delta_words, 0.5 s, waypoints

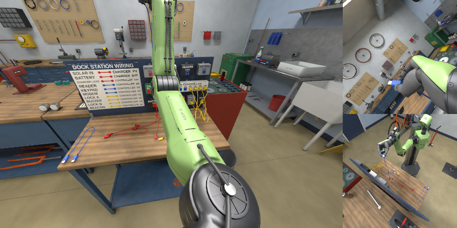R -121 -112 685, -81 7 59, 58 -6 81, 1, tips 16 36 124, 16 60 126, 6 45 63, -10 43 55. Base. Head -60 36. Camera 556, 0 58 81, 100 0 0

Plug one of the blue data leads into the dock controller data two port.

R right 0 tipaway 0 close 1t506538479i511454470m500500500r500500500 B500500500
